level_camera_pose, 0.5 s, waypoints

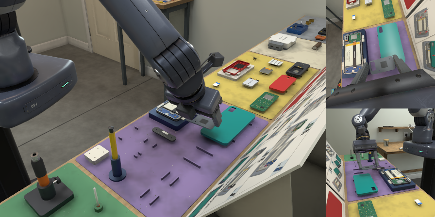R 92 390 557, 32 83 46, 82 0 -57, 71. Base. Camera 449, -1 55 83, 100 1 0
R523597389532583546582500443071 B500500500

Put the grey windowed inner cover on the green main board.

R525598420535583544577500437066
